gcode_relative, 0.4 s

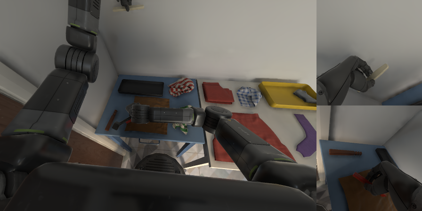R 347 174 823, 1 2 -100, 78 62 2, 7, tips 15 35 125, 21 58 126, 4 58 125, -12 57 122, -28 53 110. L 689 194 1231, 26 0 -97, -97 0 -26, 16, tips 15 -30 124, 20 -61 125, 5 -60 125, -12 -55 121, -28 -58 109. Base. Head 5 55. Camera 82 8 1377, 54 5 -84, 9 -100 0

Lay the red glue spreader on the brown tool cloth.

T1 G91 G1 X7.5 Y-26.5 Z0.7 A0.1 B-0.4 C-15.5 S0.0
T2 G91 G1 X0.0 Y0.0 Z0.0 A0.0 B0.0 C0.0 S0.6
T2 M100 (thumb) 1.6 -0.1 0.0
T2 M100 (middle) -1.1 -1.2 0.2
